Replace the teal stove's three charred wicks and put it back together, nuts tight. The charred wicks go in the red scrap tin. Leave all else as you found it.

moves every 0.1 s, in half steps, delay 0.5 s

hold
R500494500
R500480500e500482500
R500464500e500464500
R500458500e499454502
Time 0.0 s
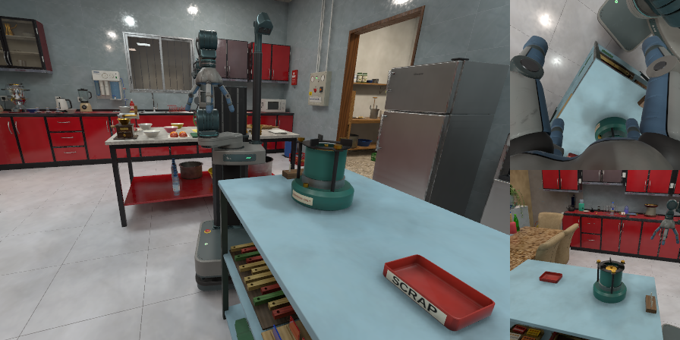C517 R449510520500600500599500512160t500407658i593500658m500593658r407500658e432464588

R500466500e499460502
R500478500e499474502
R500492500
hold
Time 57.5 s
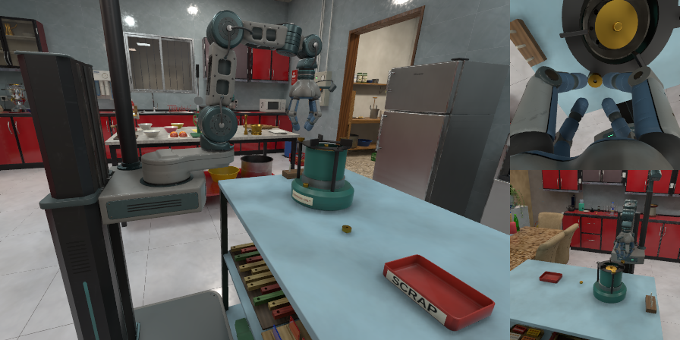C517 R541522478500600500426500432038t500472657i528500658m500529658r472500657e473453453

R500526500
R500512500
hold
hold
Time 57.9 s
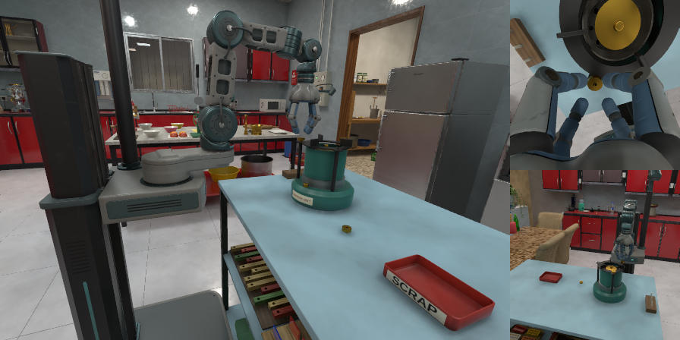C517 R540528477500600500426500432038t500472657i528500658m500529658r472500657e473453453

Rt500504500i495500500m500494500r505500500
hold
Rt500504500i495500500m500494500
Rt500504500i495500500m500494500r505500500
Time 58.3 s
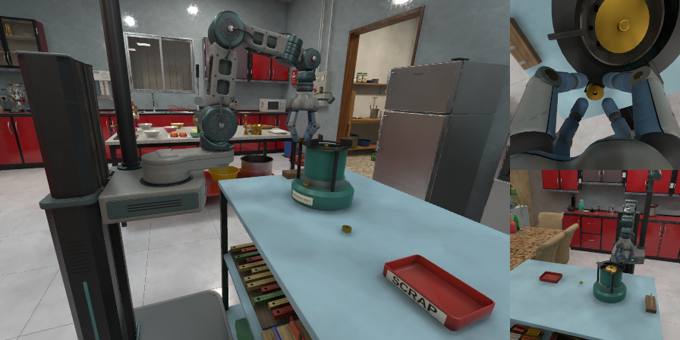C517 R540532477500600500426500432038t500472657i528500658m500529658r472500657e474453454

Rt500504500i495500500m500494500r505500500
Rt500504500i495500500m500494500r505500500
Rt500501500i498500499m500498499r501500500
Rt500508496i486500493m500485492r513500493
Rt500517491i473500484m500473483r525500485
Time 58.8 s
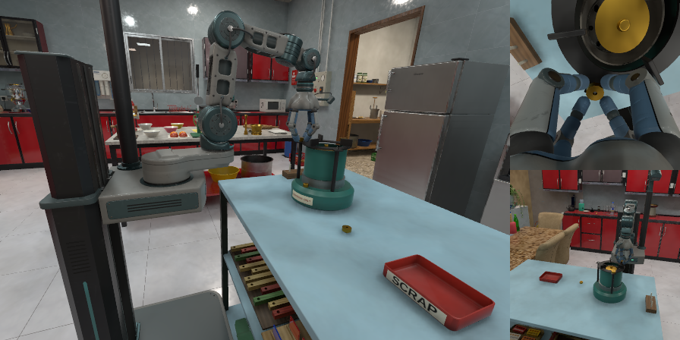C517 R540532477500600500426500432027t500476657i524500658m500523658r476500657e474453454

Rt500523487i465500477m500464476r534500478
Rm500466477r532500479
Rt500521488
Rt500516492i474500485m500473484r524500486
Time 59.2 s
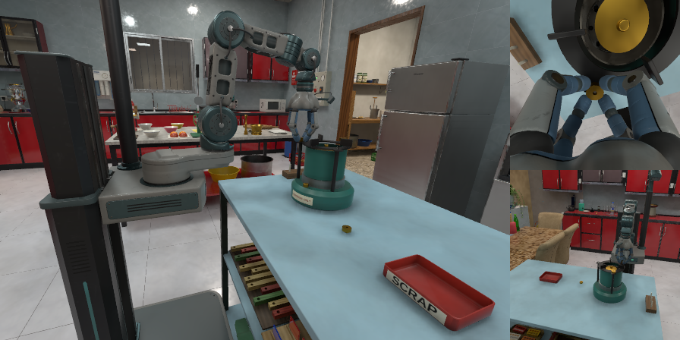C517 R540532477500600500426500432022t500479657i521500658m500520658r480500657e474453454

Rt500514493i476500487m500476486r522500488
Ri476500486r522500487
hold
hold
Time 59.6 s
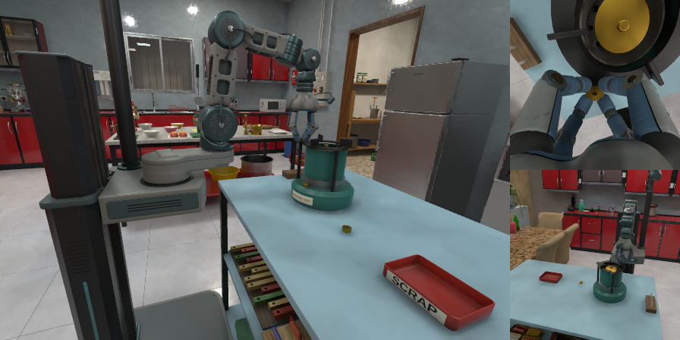C517 R540532477500600500426500432019t500480656i520500657m500519657r481500657e474453454

hold
R500496500
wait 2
R500496500500484500500t500518490i471500482m500471481r527500483
R500496500500466500500t500520489i468500480m500468479r530500481
R502496501500440500500t500521488i467500478m500466477r532500479
R500496500502416501500
R500496500502398501500
R500496500500388500500e508500473
R500496500501386498500
R500496500502384501500
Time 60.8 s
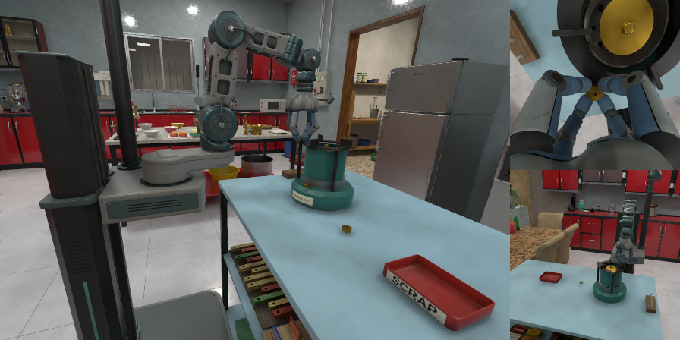C517 R540532477500600499438499421019t500480656i520500657m500518657r481500657e474453453

R500496500502384501500
R500496500500384500500
R499496502500386500500
R499496502500386500500
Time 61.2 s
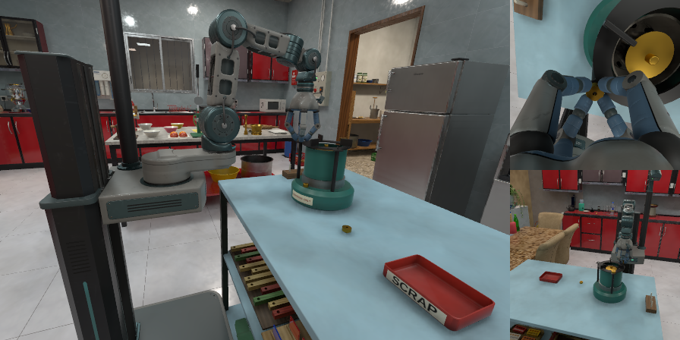C517 R540532477500600499507499400019t500480656i520500657m500518657r482500657e476453448

R500496500502384501500
R500496500500384500500
R497496501499384502500
R497496501499384502500
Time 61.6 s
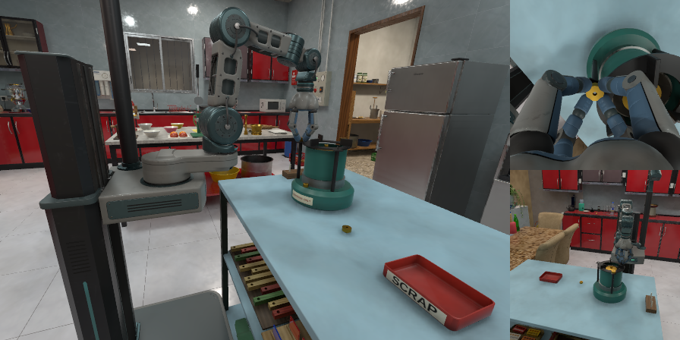C517 R541532477500600500578499438019t500480656i519500657m500518657r482500657e478453444

R498496499500384500500
R498496499500386500500
R498498499500386500500
R498498499499384502500
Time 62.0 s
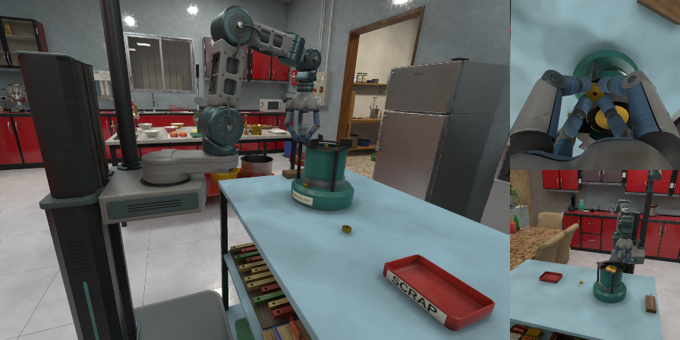C517 R541532477501600500599499515019t500480656i519500657m500518657r481500657e480453441

R498496499500384500500
R498498499500384500500
R498498499500386500500
R498498499500386500500
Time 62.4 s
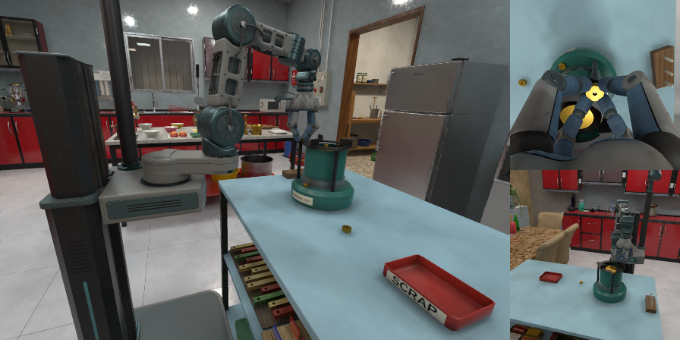C517 R541532478500600500556500583019t500480656i519500657m500518657r481500657e481454438

R498498499500384500500
R499498497500386500500
R501498498498394499500
R501498498500406500500t500515492i474500485m500474484r525500485
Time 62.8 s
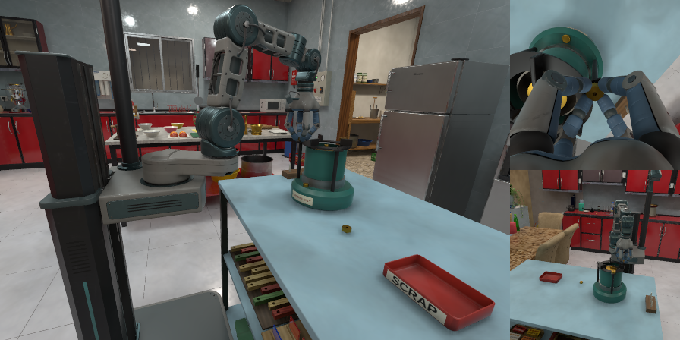C517 R541532478500600500476500597019t500480656i519500657m500518657r481500657e483454436

R501498498500430500500t500505498i491500496m500491496r509500496
R501498498501458498500t500499500i501500500m500501500r499500500
R500498500501494498500t500497500i503500500m500503500r497500500
R500498500500526500500t500496500i504500500m500504500r496500500
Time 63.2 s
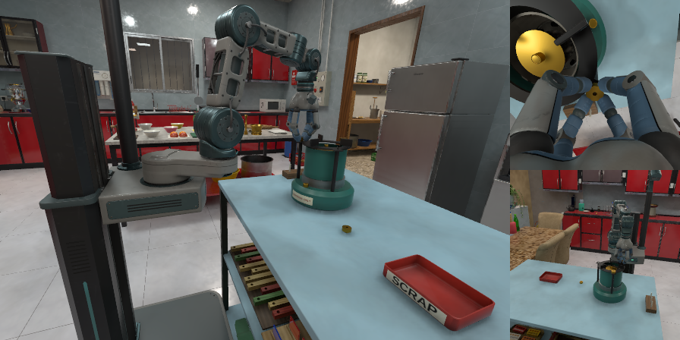C517 R540532478500600500413500549019t500480656i519500657m500518657r481500657e484455435

R500500500500560500500m500503499
R500500500500584500500
R500500500500602500500i502500500m500503500r498500500
R500500500500610500500t500499500i502500500m500503500r497500500e500500504
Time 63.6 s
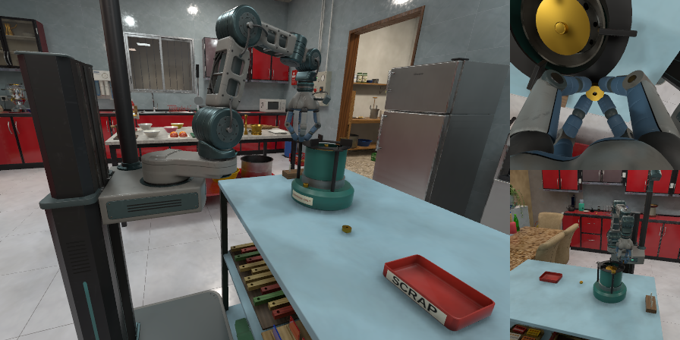C517 R540532478500600500400500508023t500479657i521500657m500521658r480500657e484455434

R500500500500614500500t500498500
R500500500500616500500t500498501
R500500500500616500500i501500500
R499500502500614500500
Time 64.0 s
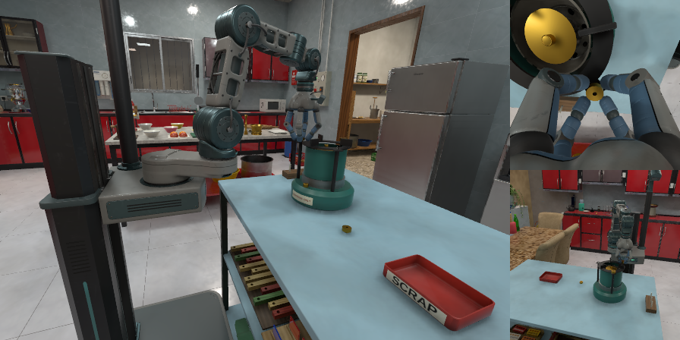C517 R541532477500600500415500552029t500475657i525500657m500524657r476500657e483454435

R500500500500614500500
R500500500500616500500
R500500500500616500500
R500500500502616501500r499500500
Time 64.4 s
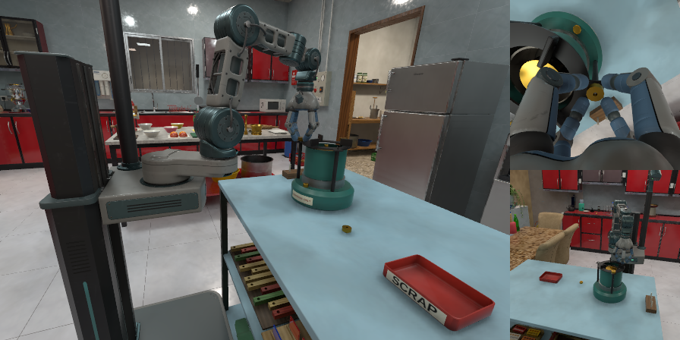C517 R540532477500600500480500598034t500473657i526500657m500526657r474500657e482454436

R500498500502614501500
R500498500500614500500
R500500500500616500500
R500500500500616500500
